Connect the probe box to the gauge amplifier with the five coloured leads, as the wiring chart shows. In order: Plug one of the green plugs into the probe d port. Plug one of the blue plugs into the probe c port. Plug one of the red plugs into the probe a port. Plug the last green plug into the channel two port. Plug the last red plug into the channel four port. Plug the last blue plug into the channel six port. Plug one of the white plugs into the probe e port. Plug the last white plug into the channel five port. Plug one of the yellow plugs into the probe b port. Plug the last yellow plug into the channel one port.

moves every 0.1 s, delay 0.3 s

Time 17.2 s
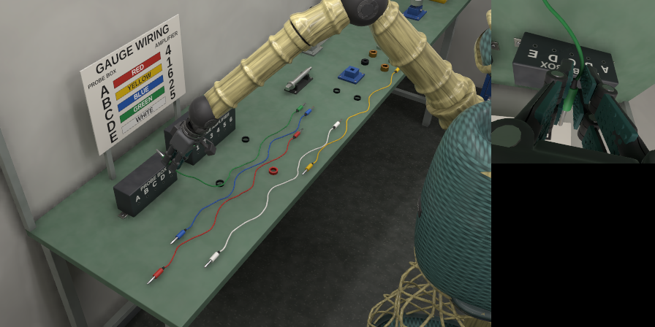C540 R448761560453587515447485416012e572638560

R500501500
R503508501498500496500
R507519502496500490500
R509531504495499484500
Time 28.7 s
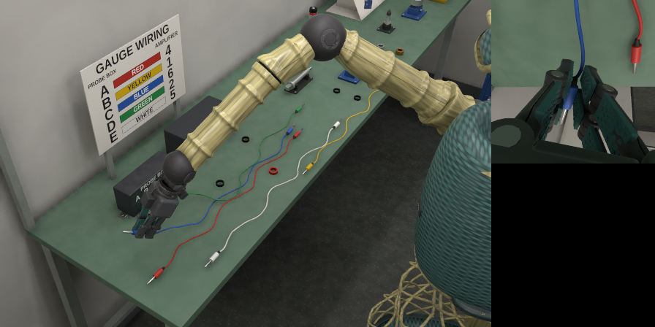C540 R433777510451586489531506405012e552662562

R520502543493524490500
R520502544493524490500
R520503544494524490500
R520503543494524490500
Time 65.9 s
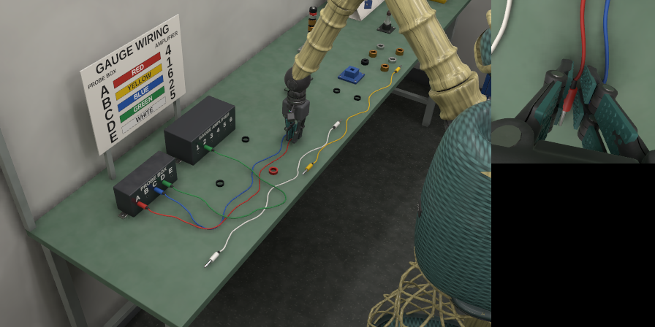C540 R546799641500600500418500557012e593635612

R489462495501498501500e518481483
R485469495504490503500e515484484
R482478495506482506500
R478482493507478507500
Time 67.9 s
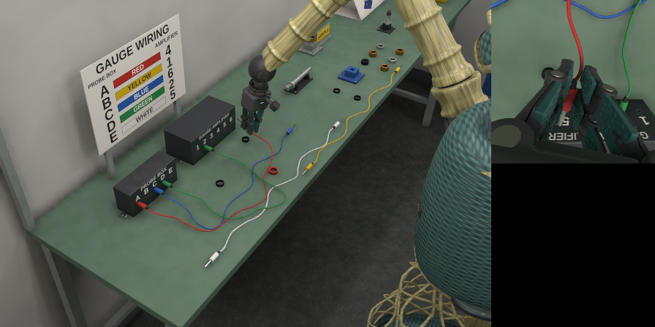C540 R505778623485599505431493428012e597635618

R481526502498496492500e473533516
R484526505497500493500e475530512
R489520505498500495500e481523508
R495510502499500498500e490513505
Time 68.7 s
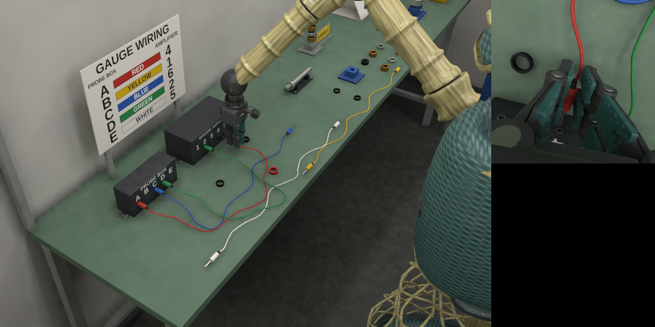C540 R494792624500600500444500417012e583653627

hold
R500499500
R500498500
hold
R500499499
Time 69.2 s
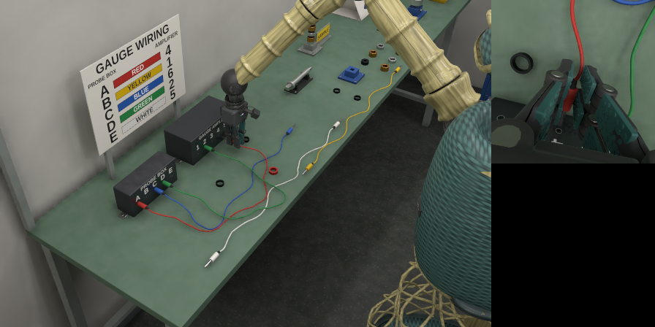C540 R494792624500600500444500417012e583653627

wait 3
R499499500
R497499500
R496499501
R496500502
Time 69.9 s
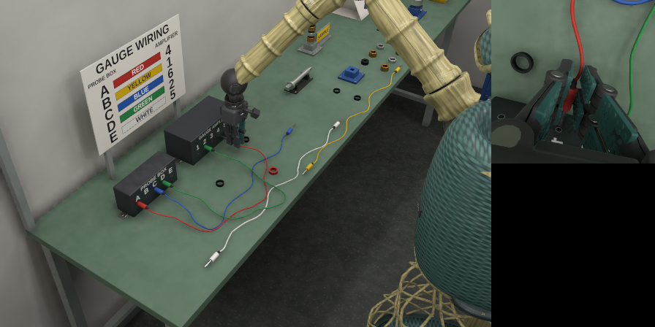C540 R494792624500600500444500417012e583653627

R496500502
R496500502
R496499502
R496499502
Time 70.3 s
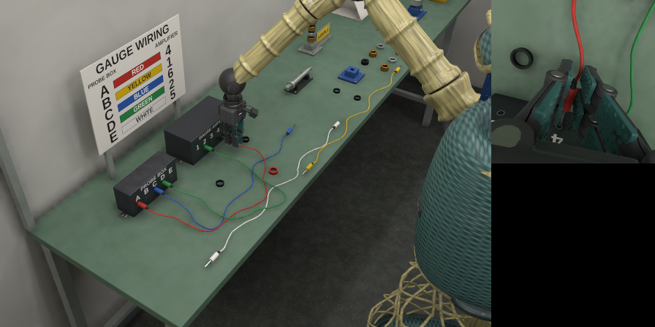C540 R493792625500600500444500417012e582653627

R495500503
R495500503
R495499503
R495500503
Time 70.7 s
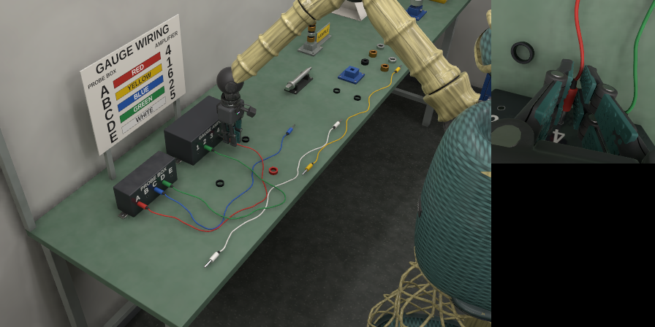C540 R491791626500600500444500417012e581655627

R494500503
R495500503
R494500503
R493500504
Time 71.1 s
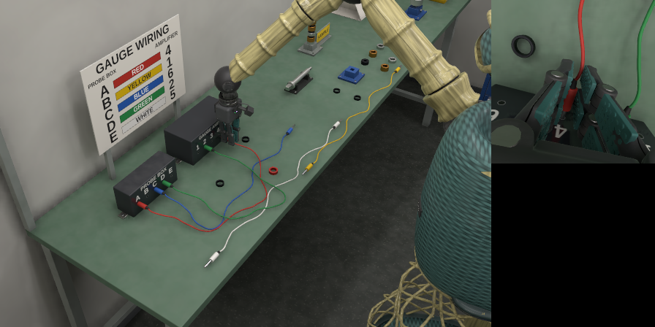C540 R489792627500600500444500417012e580656627

R492500505
R492500505
R493500504
R493500504
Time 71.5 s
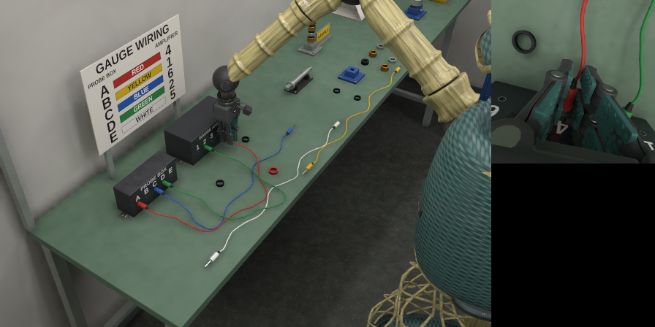C540 R488791628501600500444500417012e579657628

R494500503
R494500503
hold
hold
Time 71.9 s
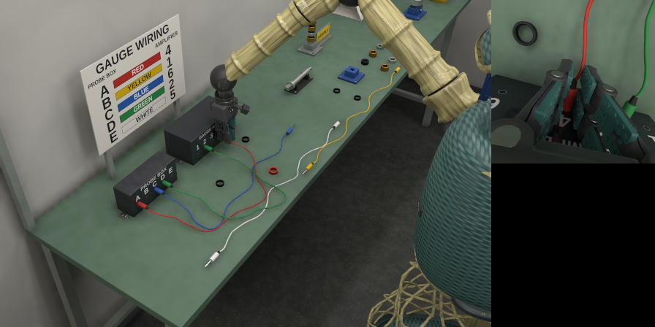C540 R486791629501600500444500417012e579658628

R498500501
R501500499
R502500498
hold
hold
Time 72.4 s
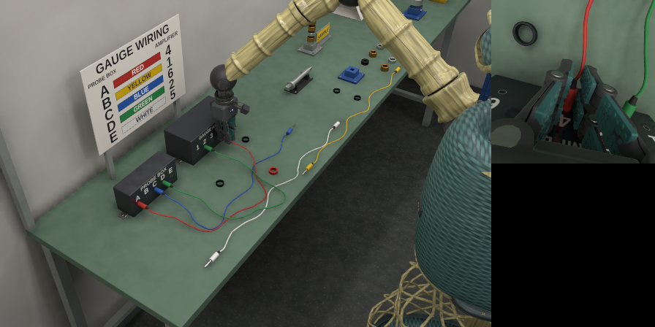C540 R486792629500600500444500417012e579657628

R501499498500500500513
R501499499
hold
R501497500
R503489498
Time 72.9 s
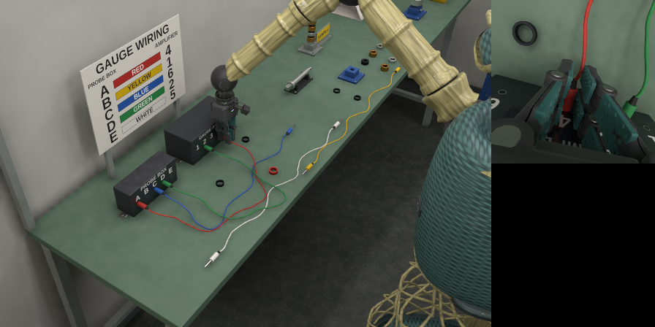C540 R487792629500600500444500417020e579657627

R506479497e513488501
R512470498500502501500e521480501
R518468501501506503500e527473499
R522473505502512508500e531468494
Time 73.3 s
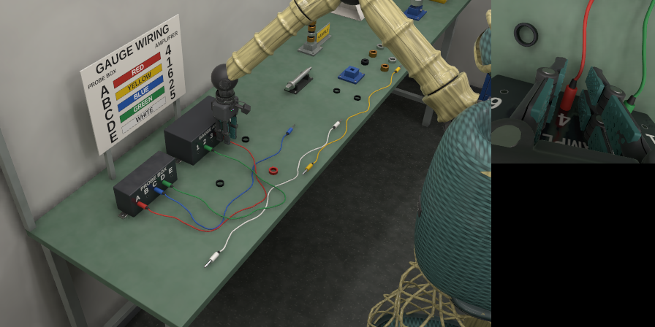C540 R487788629500600500444500417025e582654627

R524480508502517511500
R528485510503520513500
R531489512503521513540
R534494512502521511540
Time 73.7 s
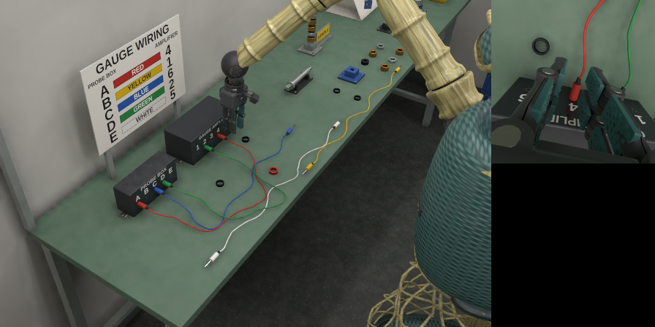C540 R495777630491600502434496425025e595641625

R534498512501522509540
R531502511499523505535
R527503508496524502500
R524504507495524500500
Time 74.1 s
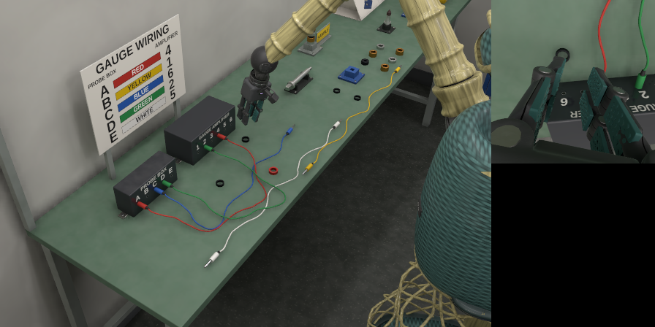C540 R509773635475596511415484449051e604627612

R525506508495524500500
R527507507494524500500e502497493
R527507507494524500500e503497497
R528507508495524500500e502498496
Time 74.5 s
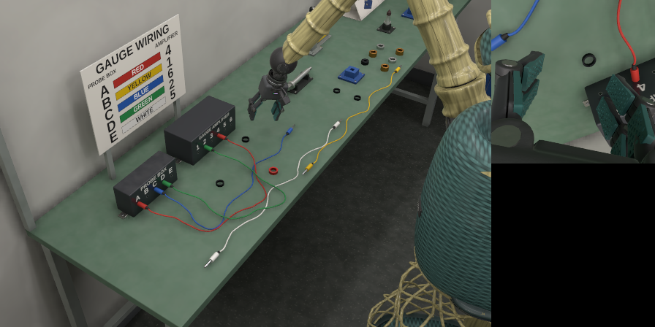C540 R521774639476596514404479484074e605624604

R527508508495524500500
R528509507494524499500
R528509508495524500500
R524508506496520500500
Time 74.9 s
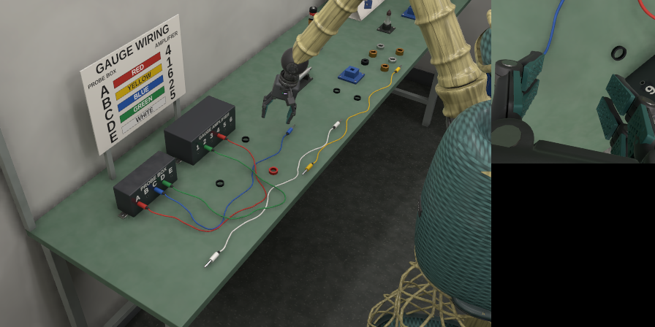C540 R533778642480597514405478521074e606623603

R518506504496515500500
R510503502498508500500
hold
R500500500500500499500
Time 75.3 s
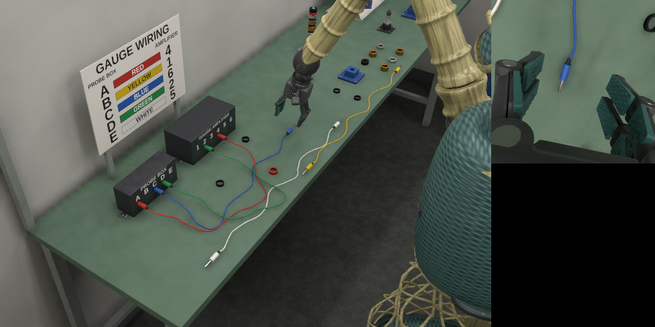C540 R544781645484598512417480552074e607623604

R499499499
hold
hold
hold
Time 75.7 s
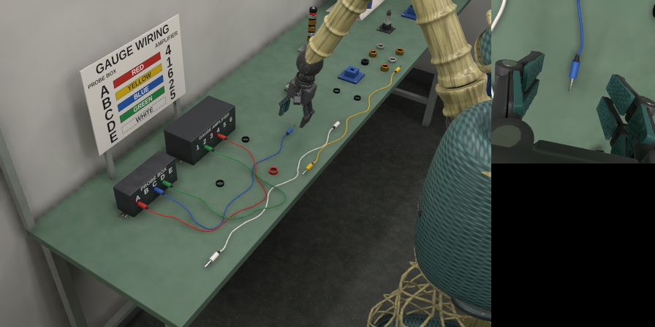C540 R546782645485598511419482556074e607623604

hold
R500500499
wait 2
R493517501496496494460
R486533502492492488460
R486536503492493489460e473531532
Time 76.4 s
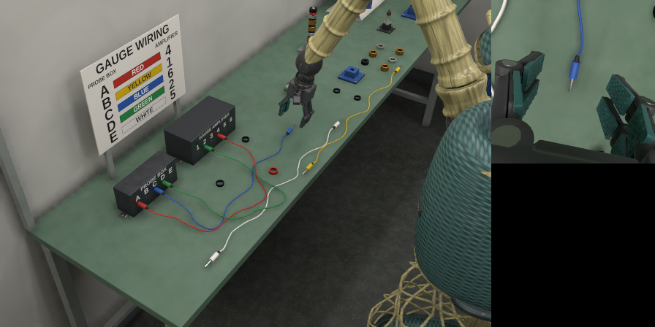C540 R546782645486598511419482556074e607623604

R492527501495496493500e482523523
R498518499498498497500e486516513
R500515498
R499511500
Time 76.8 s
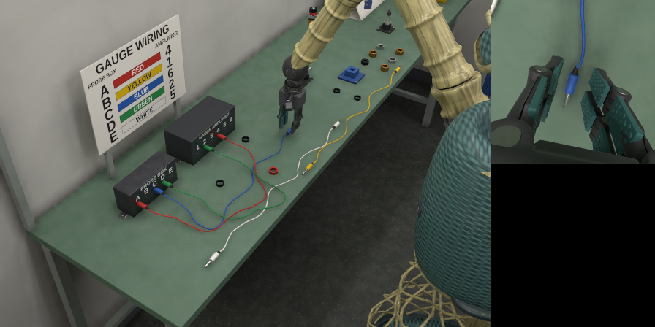C540 R541795646499600501413498550030e596634615

hold
hold
hold
R500499499500500500470
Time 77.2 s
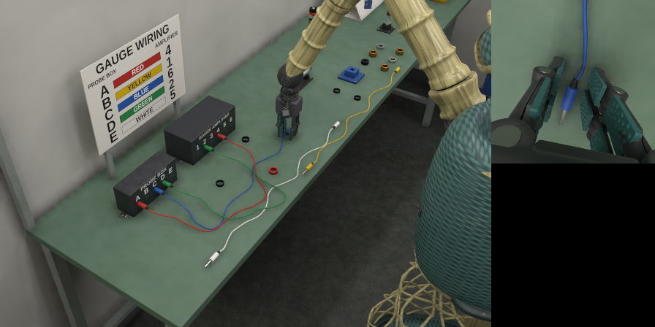C540 R540800646500600500413500549030e593637617

hold
hold
hold
R499498499
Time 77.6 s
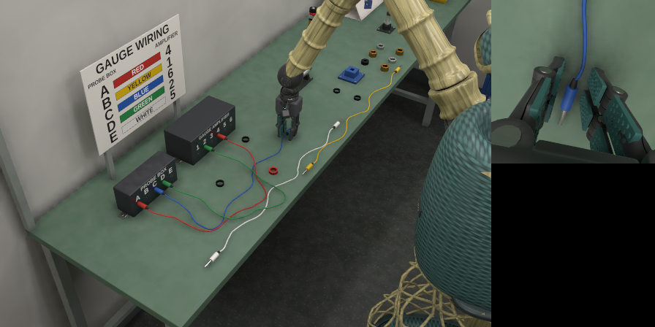C540 R541800646500600500413500549014e593637617

R499488500
R499475500
R496465498501499501500
R491462497502496502500
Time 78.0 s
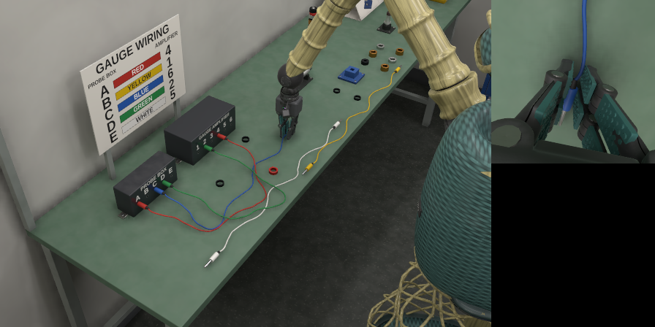C540 R541799646500600500413500549012e594636617

R487468497505489504500
R485476498509482508500e515485486
R483482498511479510500e513487487
R482483497511478510500
